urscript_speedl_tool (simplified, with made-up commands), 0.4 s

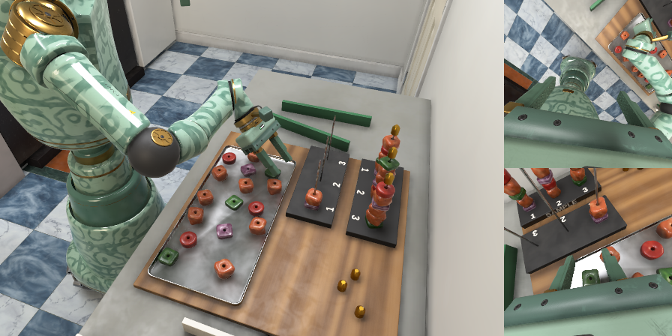R 72 646 693, 59 71 -38, -56 2 -83, 48. L -157 302 904, 0 100 0, 17 0 -98, 110. Base. Camera 1539, 0 69 72, 100 0 0

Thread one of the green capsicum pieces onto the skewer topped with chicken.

right: speedl(in_tool([-0.035, -0.021, -0.033, -0.08, -0.02, 0.07]), a=5)
right: rq_move(143)
left: speedl(in_tool([0.000, 0.000, 0.000, 0.00, 0.00, 0.00]), a=5)
left: rq_move(0)
set_base([0.000, 0.000, 0.000])
